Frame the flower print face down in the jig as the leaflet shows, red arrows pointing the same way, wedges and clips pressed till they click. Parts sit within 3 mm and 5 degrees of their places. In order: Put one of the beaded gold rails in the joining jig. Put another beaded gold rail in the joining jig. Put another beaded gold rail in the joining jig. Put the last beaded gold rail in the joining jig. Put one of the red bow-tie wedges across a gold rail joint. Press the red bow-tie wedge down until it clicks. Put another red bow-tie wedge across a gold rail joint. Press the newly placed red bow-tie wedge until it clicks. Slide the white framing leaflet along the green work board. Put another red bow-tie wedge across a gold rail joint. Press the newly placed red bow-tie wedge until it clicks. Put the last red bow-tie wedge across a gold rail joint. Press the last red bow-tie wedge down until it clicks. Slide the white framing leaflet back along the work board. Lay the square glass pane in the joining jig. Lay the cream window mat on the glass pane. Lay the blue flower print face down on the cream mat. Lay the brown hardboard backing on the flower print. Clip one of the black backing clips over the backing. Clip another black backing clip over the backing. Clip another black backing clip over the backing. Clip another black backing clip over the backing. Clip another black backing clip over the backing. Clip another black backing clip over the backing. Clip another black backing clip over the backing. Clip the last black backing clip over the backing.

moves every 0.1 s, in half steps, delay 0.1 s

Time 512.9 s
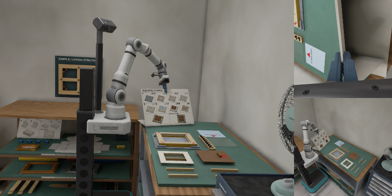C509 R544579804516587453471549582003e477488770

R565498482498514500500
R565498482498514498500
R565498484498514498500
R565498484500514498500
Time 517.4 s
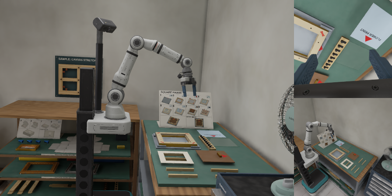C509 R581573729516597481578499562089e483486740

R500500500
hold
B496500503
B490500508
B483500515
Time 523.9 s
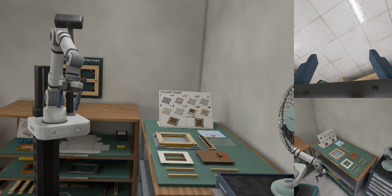C509 R407573570490597477592500460089e371486663

R502496502 B501453462
B499453465
B498453461
R500496504498498500500 B498452468
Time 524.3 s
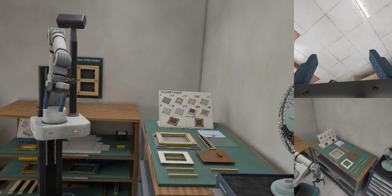C509 R393573564487597478586500450089e368486659

B498451475
R502500502 B497451480
B498450489
B499450499
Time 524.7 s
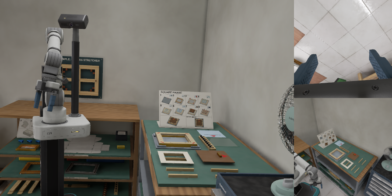C509 R384572561486597478583499444089e366485658

B501449507
R502500500 B505449519
B510450534
B515450546
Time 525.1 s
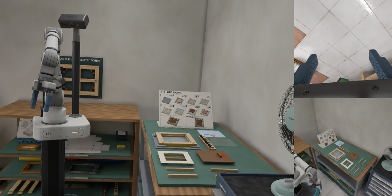C509 R381572558486597478582499442089e366485655

R502502500 B519451560
B524453572
R504500500 B528454583
B531456592
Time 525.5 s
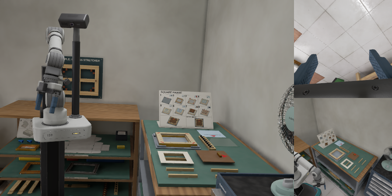C509 R391572552487597478584499446089e371485648

B535458600
B539461606
R504500500 B542464612
B545467618
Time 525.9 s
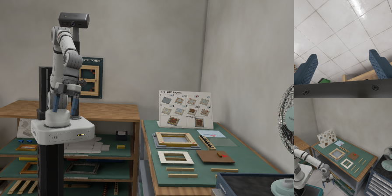C509 R416572545490597476591499458089e383486638

R500500502500498500500 B548470624
B550475627
R504502500 B551477629
B553481631
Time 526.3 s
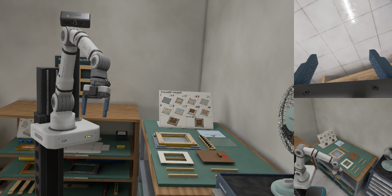C509 R451573543494597475597499476089e401485628

B555486631
B556489634
R502500502 B555491635
B557497629
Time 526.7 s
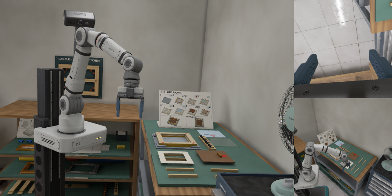C509 R490573548500597474600500497089e422486620

B555501628
B552502629
B554508617
B553511594
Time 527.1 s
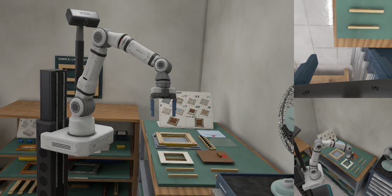C509 R527572565506597475598499522089e445486618

R510506503 B546507581
B542509573
R494496498500502500500 B538514552
B532513541
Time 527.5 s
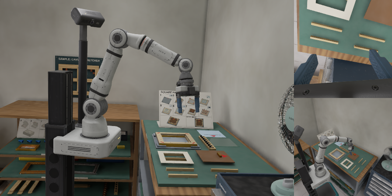C509 R559572588512597477590499543089e468485623

B526513533
R492494494 B523516518
B518517514
R500502498 B513517510
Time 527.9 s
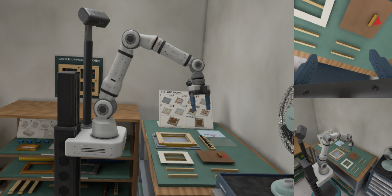C509 R577572605514597478584500554089e481486626

R494496494 B509518502
hold
hold
hold
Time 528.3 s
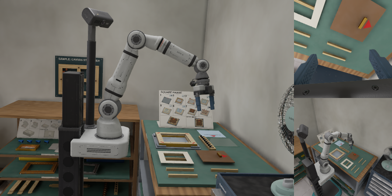C509 R583573609514597479583500556089e486486627

hold
hold
hold
R500500500
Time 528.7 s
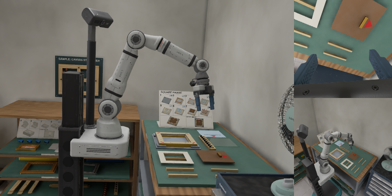C509 R582572608515597479583500556089e486486627

hold
hold
R509510515498498500500 B500500500
R520520533498496498500
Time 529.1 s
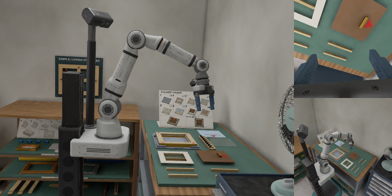C509 R582572608515597479583500556089e486486627

R536536558496494498500
R543548573494494496500
R551556585494492496500
R556560592494490494500
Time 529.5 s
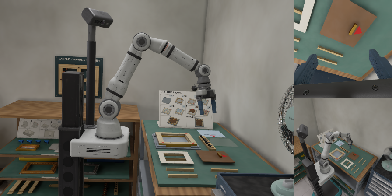C509 R590581621517595476580500559089e492488631

R558560592494490494500
R556560592494492494500
R554558592494492494500
R556558594494490494500
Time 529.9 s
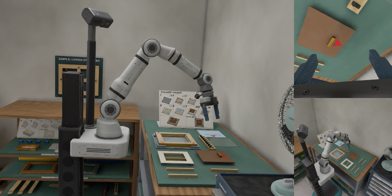C509 R602593640523594473577500564089e505495639

R556558594494490494500
R556560592492490494500
R556560592494490494500
R556560592494490494500
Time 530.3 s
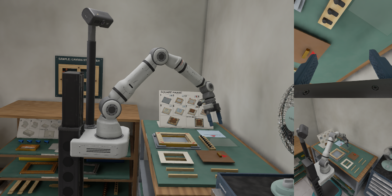C509 R613606659528591470572501569089e517506650

R556558592494492494500
R556558592494492494500
R554556590494490494500
R551554583496490494500
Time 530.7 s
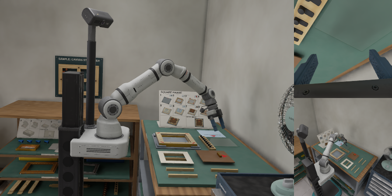C509 R625618678533589468568501573089e528522662

R540542567496492494500
R529528544
R515512523
hold
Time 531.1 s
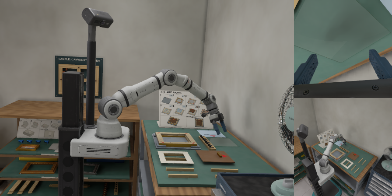C509 R632626691537587467565501576089e533537671

hold
hold
hold
hold
R500510500500500498500
